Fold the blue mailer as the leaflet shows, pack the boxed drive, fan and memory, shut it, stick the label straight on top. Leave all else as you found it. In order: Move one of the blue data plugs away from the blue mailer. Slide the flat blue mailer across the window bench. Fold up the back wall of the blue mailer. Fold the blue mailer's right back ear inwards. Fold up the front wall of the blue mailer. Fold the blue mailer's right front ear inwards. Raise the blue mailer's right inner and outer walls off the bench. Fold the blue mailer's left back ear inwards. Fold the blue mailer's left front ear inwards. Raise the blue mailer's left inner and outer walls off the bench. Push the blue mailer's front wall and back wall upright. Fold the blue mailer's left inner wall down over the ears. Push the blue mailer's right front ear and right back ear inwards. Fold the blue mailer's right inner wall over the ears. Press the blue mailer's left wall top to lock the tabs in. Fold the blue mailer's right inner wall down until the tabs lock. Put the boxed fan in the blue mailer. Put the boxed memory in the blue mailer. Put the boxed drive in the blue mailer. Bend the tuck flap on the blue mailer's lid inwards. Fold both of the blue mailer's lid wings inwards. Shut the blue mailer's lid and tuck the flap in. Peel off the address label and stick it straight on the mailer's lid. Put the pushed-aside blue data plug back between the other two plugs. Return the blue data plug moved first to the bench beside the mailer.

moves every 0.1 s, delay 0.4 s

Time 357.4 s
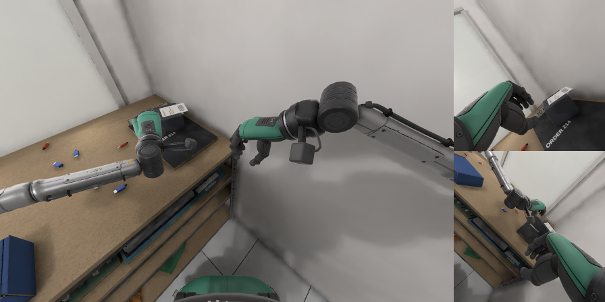C547 R513579317488599507414487549026t515526625i521567625m504567625r488568622l472570609e614556269 L441588363473567569524574437026t515473625i521433625m504433625r488432622l473430609e390560266 E500542

B500500444
B500500453
B500500470
B500500488
hold
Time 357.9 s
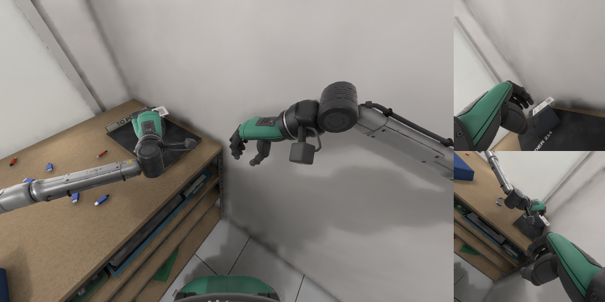C547 R513579317488599507414487549026t515526625i521567625m504567625r488568622l472570609e614556269 L441588363474567569524574437026t515473625i521433625m504433625r488432622l473430609e390560266 E500542

hold
hold
hold
L489508512505494502500
L477516524510488505500
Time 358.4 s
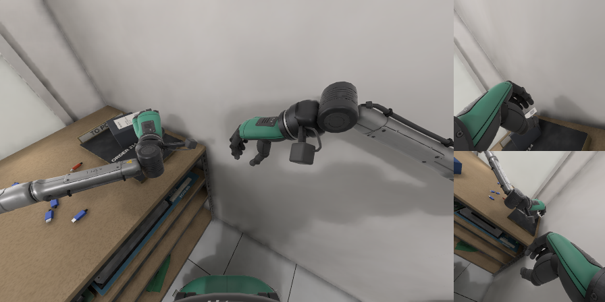C547 R513579317488599507414486549026t515526625i521567625m504567625r488568622l472570609e614556269 L441588363473567569524574437026t515473625i521433625m504433625r488432622l473430609e390560266 E500542

L473521529512485506500
L473520529512485506500
L473520529511485507500
L474519528510486507500e533514520
L483512518507491505500
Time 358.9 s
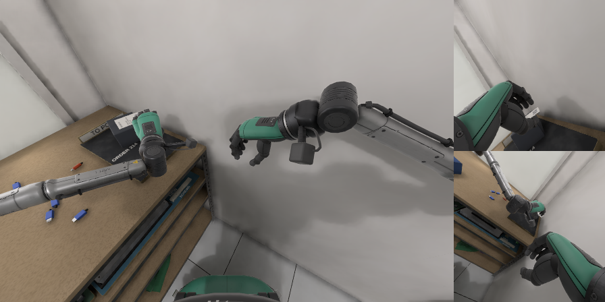C547 R513579317488599507414486549026t515526625i521567625m504567625r488568622l472570609e614557269 L436591368465561571526579445026t515473625i521433625m504433625r488432622l473430609e393563269 E500542

L493504508503496503500
hold
hold
hold
hold
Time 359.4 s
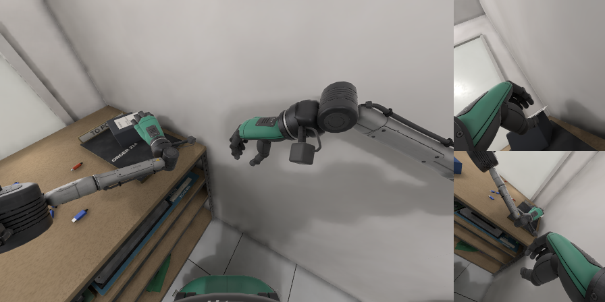C547 R513579317488599507414487549026t515526625i521567625m504567625r488568622l472570609e614556269 L422600382442543570527590467026t515473625i521433625m504433625r488432622l473430609e407571277 E500542

hold
hold
L499499500
L498499500
hold
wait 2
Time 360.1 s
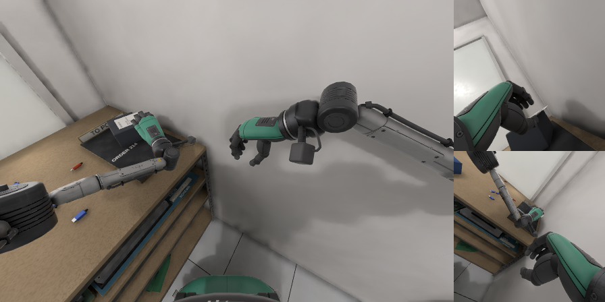C547 R513579317488599507414487549026t515526625i521567625m504567625r488568622l472570609e614556269 L422601382441542569527591467026t515473625i521433625m504433625r488432622l473430609e408571278 E500542

L494503508
L488506517
L485507522
L485506522
L485503520
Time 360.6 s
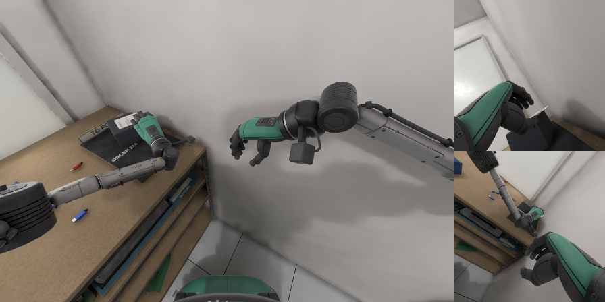C547 R513579317488599507414487549026t515526625i521567625m504567625r488568622l472570609e614557269 L421601383441542569527591467026t515473625i521433625m504433625r488432622l473430609e408571278 E500542

L486501516
L490500511
L494499506
hold
hold
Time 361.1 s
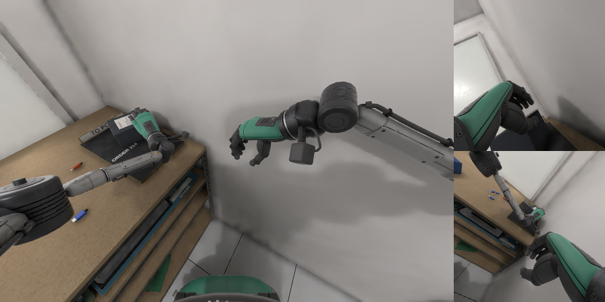C547 R513579317488599507414487549026t515526625i521567625m504567625r488568622l472570609e614556269 L413603394441542569527591467026t515473625i521433625m504433625r488432622l473430609e414571281 E500542

L500500500
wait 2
Lt500496500i500502500m500503500r500503500l500502500
Lt500494500i500505500m500505500r500505500l500505500
Lt500494500m500505500r500505500
Lt500495500i500505500m500505500r500505500l500505500
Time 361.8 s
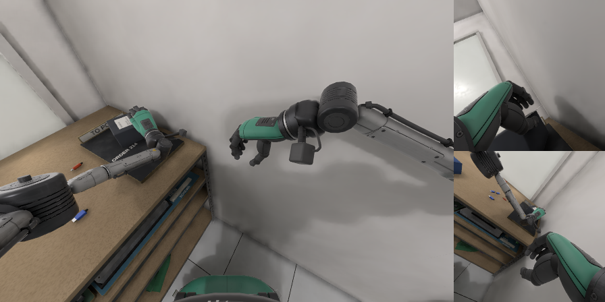C547 R513579317488599507414487549026t515526625i521567625m504567625r488568622l472570609e614556269 L411604396441542569527591467026t515473625i521433625m504433625r488432622l473430609e416571283 E500542

Lt500495500i500505500m500505500r500505500l500504500
Lt500495500i500505500m500505500r500505500l500504500
Lt500495500i500505500m500506500r500505500l500505500
Lt500495500i500505500m500506500r500505500l500504500
Lt499495500i500505500m500506500r500505500l500505500
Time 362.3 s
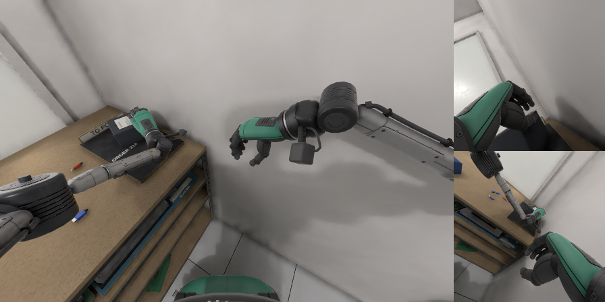C547 R513579317488599507414487549026t515526625i521567625m504567625r488568622l472570609e614556269 L411604396441542569527591467012t515466625i521439625m504439626r488439622l473437609e416571283 E500542

Li500504500m500502500r500505500l500505500
Lt500495498i500502499m500502498r500505500l500506500
Lt501490496i500503498m500503498r500503499
Lt501487495i499505498m500504498
L500500500i499505497r500502499
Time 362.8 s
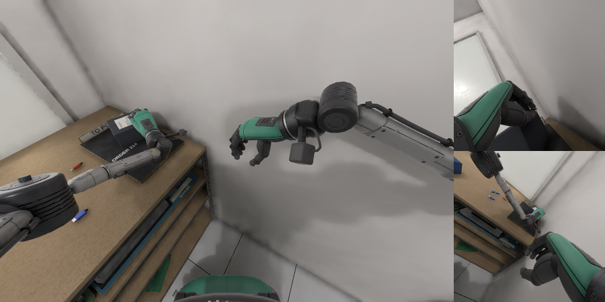C547 R513579317488599507414486549026t515526625i521567625m504567625r488568622l472570609e614557269 L411603396441542569527591467000t515460625i521446626m504446627r488446622l473444609e416571283 E500542

Li499507497l500502500
Lm501504498
Ll500501500
Lr501503499
L500499500
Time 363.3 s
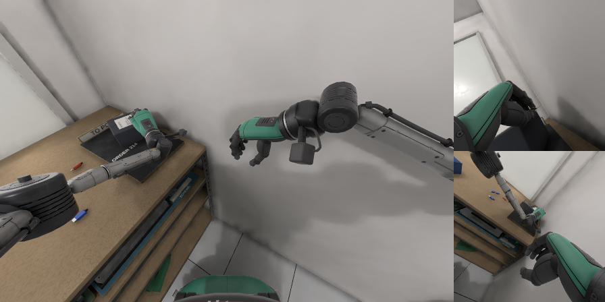C547 R513579317488599507414486549026t515526625i521567625m504567625r488568622l472570609e614557269 L411603396441542569527591467000t515458624i520446625m503447626r487448622l473449609e416571283 E500542

hold
hold
hold
L500495499501500500500
L500488499502500500500
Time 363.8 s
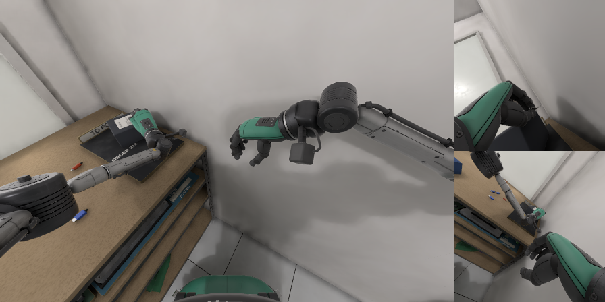C547 R513579317488599507414487549026t515526625i521567625m504567625r488568622l472570609e614557269 L411603396441542569527591467000t515458624i520446625m504447626r487449622l473450609e415571283 E500542

L501483500502500501500
L501480500502500502500
L500480499503500503500e493492502
L499480499504500504500
L498478498505500504500
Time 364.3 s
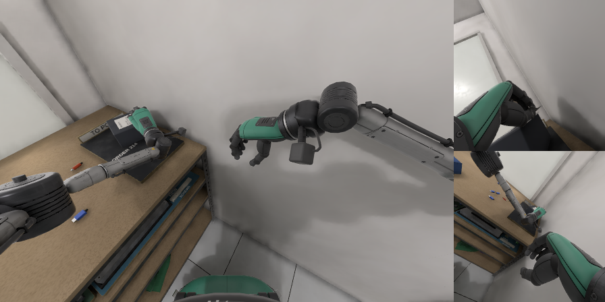C547 R513579317488599506414487549026t515526625i521567625m504567625r488568622l472570609e614556269 L411600396441541570527591469000t515458624i520446625m504448625r488450622l473450609e415570282 E500542

L497476497506500504500
L496471495506500505500
L495468494506500506500
L494466492507500505500i500507498m500502500
L495468491506500505500
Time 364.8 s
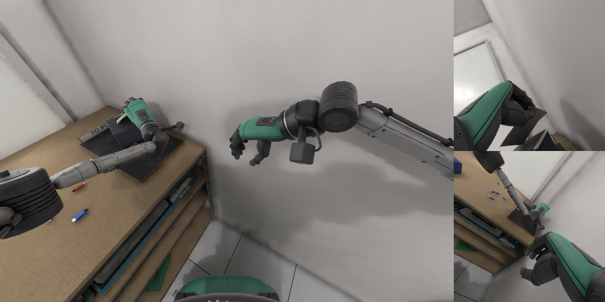C547 R513579317488599507414487549026t515526625i521567625m504567625r488568622l472570609e614556269 L410589395439533572521595475000t515458624i520446625m504448625r488450621l473450609e411567282 E500542

L496478494504500504500
L498490497e496494500
L499497499501500500500
L500499500
hold
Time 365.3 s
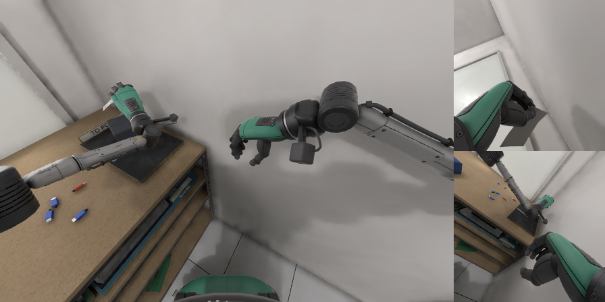C547 R513579317488599507414486549026t515526625i521567625m504567625r488568622l472570609e614556269 L408572392436519575512598485000t515458624i521446625m504448626r488450621l473450609e404563280 E500542

hold
L506498496496504499500
L512495492492509498500
L516492488489512497500
L518492487487513496500
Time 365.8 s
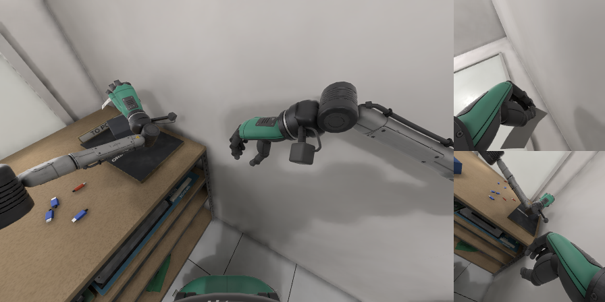C547 R513579317488599507414487549026t515526625i521567625m504567625r488568622l472570609e614556269 L407571391436518575511598487000t515458624i521446625m504448626r488450621l473450609e403561280 E500542

L520492487487514496500
L520492488487515496500
L520492488487514496500
L519493488487514496500
L519493488486514496500t501490497m500501499r500502499
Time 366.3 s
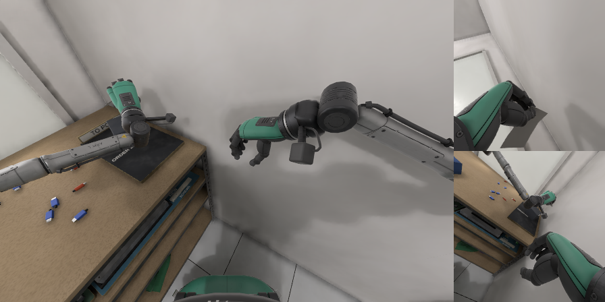C547 R513579317488599507414486549026t515526625i521567625m504567625r488568622l472570609e614557269 L416568387452534581512594467000t515458624i521446625m504448626r488450621l473450609e394557273 E500542

L519492489486514496500
L520492489487514496500
L520492489487514496500e491482490
L519493489487515496500
L519492489487514496500
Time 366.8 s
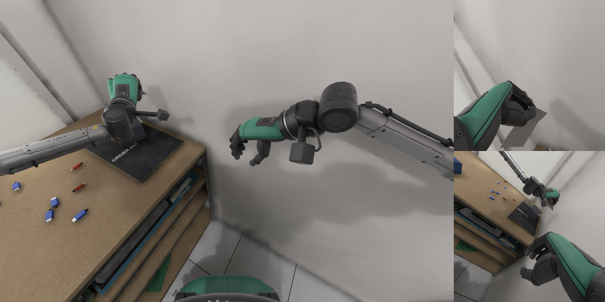C547 R513579317488599507414487549026t515526625i521567625m504567625r488568622l472570609e614556269 L427566381476557579507582443000t515458624i521446626m504448626r487451621l473450609e385549264 E500542

L519493489486514496500
L520493490486514495500
L519493490486514495500
L519493490487514496500
L520493490487514496500
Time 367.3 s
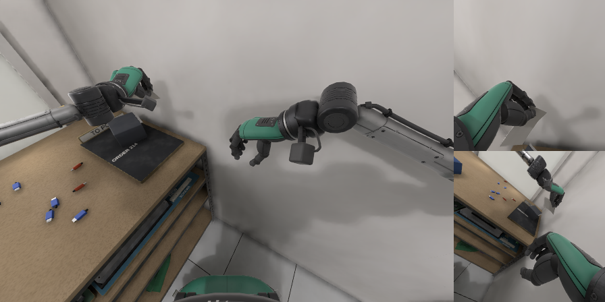C547 R513579317488599507414487549026t515526625i521567625m504567625r488568622l472570609e614557269 L439563374500575566494566425000t515458624i521446626m504448625r487451621l473450609e381541260 E500542

L521494490486514496500
L520494490486514496500
L520494490486514496500
L520494490486514496500
L521494491487514495500
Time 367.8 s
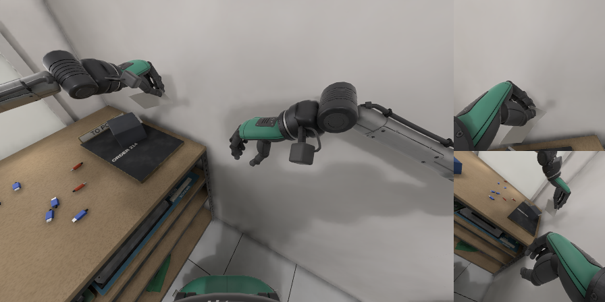C547 R513579317488599507414487549026t515526625i521567625m504567625r488568622l472570609e614557269 L450560369520588543478547414000t515458624i521446626m504448625r487451621l473450609e381535260 E500542

L519495492488513496500
L516496493490511497500
L510497495494507498500
hold
hold
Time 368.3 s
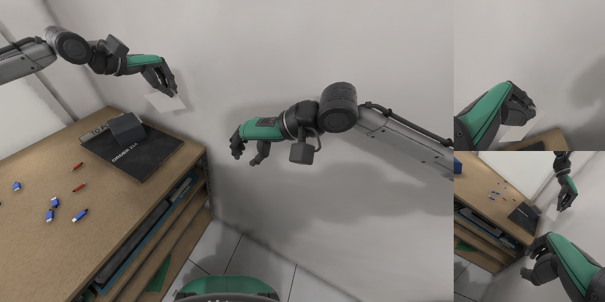C547 R513579317488599507414487549026t515526625i521567625m504567625r488568622l472570609e614557269 L461557362535593513458528413000t515458624i521446626m504448625r487451621l473450609e384532267 E500542

hold
B500500501
B496503509
B491508525
B484514543
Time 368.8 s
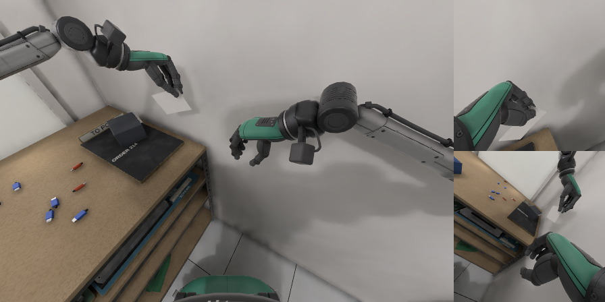C547 R513579317488599507414487549026t515526625i521567625m504567625r488568622l472570609e614557269 L465556360537593503452523416000t515458624i521446626m504448625r487451621l473450609e387533271 E500542

B479518557
B475520564
L498499497 B475520566
B476518562
Lt500491496i500508497m500501500r501503499 B480515553
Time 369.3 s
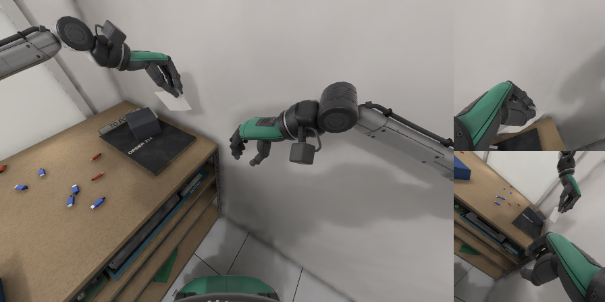C547 R513579317488599506414486549026t515526625i521567625m504567625r488568622l472570609e615556267 L465556360537593503451522415000t515458624i521446626m504448625r487451621l473450609e388532273 E500542

B486511538
B493506521
B497504511
B496508518
B492514534
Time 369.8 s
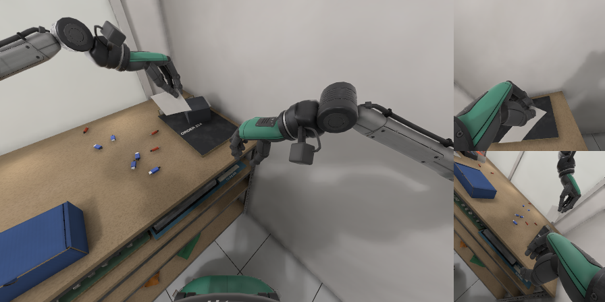C547 R513579317488599507414487549026t515526625i521567625m504567625r488568622l472570609e616557269 L465556360538593504452523415000t515458624i521446626m504448626r488451621l473450609e389533273 E500542

B487521550
B484525561
B482528566
B483526565
B485523558
